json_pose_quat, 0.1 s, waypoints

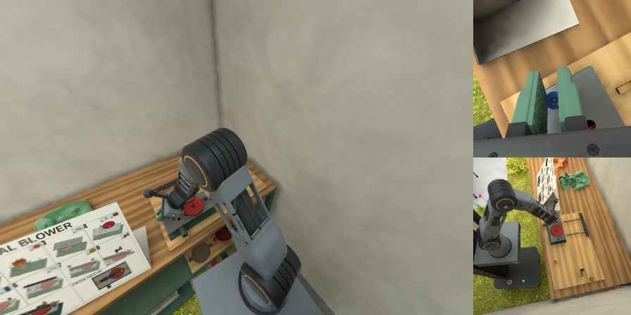R 442 235 118, 15 68 -72, 97 -22 -1, 14. Base. Camera 12 125 737, 64 -37 -67, -50 -87 0
{"arm": {"position": [0.442, 0.235, 0.118], "rotation": [0.236, -0.727, -0.576, -0.290], "gripper": 0.014}, "base": [0.000, 0.000, 0.000]}

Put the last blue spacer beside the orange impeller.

{"arm": {"position": [0.441, 0.235, 0.095], "gripper": 0.000}}
